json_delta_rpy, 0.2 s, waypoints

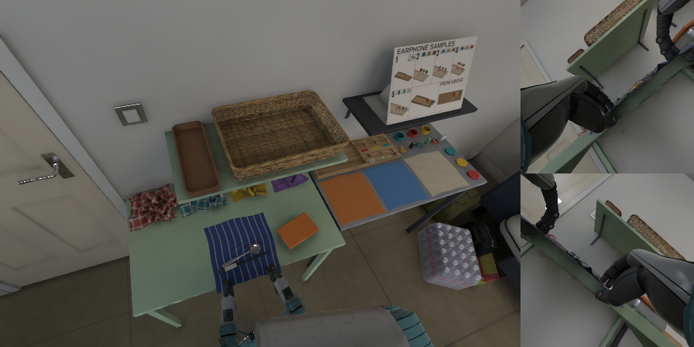R 389 -81 -2, 81 15 -56, 55 10 83, 17, tips 15 32 125, 21 63 126, 4 63 126. L 388 94 -4, 81 -14 -57, -56 9 -82, 14, tips 16 -37 122, 21 -64 125, 4 -67 124. Base. Camera 156 110 1095, 53 -23 -81, -32 -95 6

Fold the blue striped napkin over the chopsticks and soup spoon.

{"right": {"position": {"x": 0.2, "y": 0.0, "z": 1.7}, "rotation": {"roll": 0.1, "pitch": -0.9, "yaw": 0.0}, "grip": 0.07, "thumb": {"thumb_x": 0.0, "thumb_y": 5.0, "thumb_z": 0.0}, "index": {"index_x": 0.0, "index_y": -7.0, "index_z": -1.0}, "middle": {"middle_x": 0.0, "middle_y": -5.5, "middle_z": 0.0}}, "left": {"position": {"x": 0.1, "y": -0.1, "z": 2.7}, "rotation": {"roll": -0.3, "pitch": -0.9, "yaw": 0.0}, "grip": 0.05, "thumb": {"thumb_x": 0.0, "thumb_y": -5.1, "thumb_z": -1.5}, "index": {"index_x": 0.0, "index_y": 6.4, "index_z": -1.4}, "middle": {"middle_x": 0.0, "middle_y": 2.3, "middle_z": 0.3}}}
